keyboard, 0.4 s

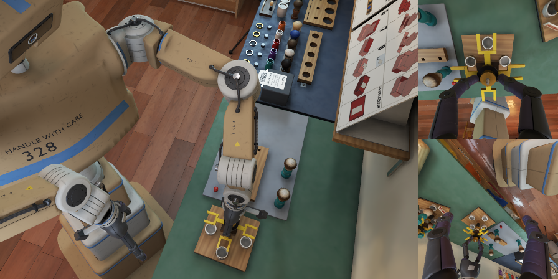R -175 878 294, 20 98 10, -46 0 89, 126, tips 0 -74 146, 0 74 147. L 88 996 361, -1 100 0, -32 -1 -95, 35, tips 0 26 146, 0 -26 147. Base. Camera 1151, 2 84 54, 100 -2 0

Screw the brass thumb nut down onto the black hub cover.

L> q47
